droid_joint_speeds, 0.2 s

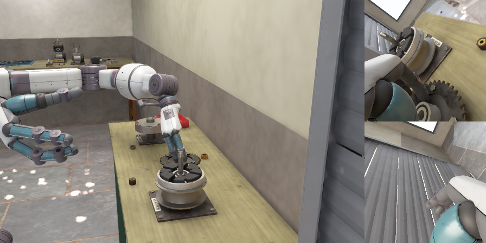R joints 59 40 21 143 6 -99 138, 620 -520 357, 99 -3 11, 1 -91 -41, 119, tips 21 -14 152, 30 130 154, 6 130 155. L joints 124 31 -85 85 100 -55 -47, 862 -27 68, 29 -1 -96, 2 100 0, 35, tips 22 -29 153, 30 -84 155, 5 -84 154. Torso joints 273. Base. Camera 764 -1168 541, 9 95 -30, 100 -10 -1

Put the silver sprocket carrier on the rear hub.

[0.00, 0.00, -0.02, -0.01, -0.01, 0.01, 0.00, 0.00, 0.000, 0.000, 0.000, 0.000, 0.000, 0.000, 0.000, 0.000, 0.000, 0.02, 0.00, 0.03, -0.01, 0.02, -0.04, 0.00, 0.83, 0.000, 0.000, 0.000, 0.000, 0.000, 0.000, 0.000, 0.000, 0.000, 0.000, 0.000, 0.000, 0.00]
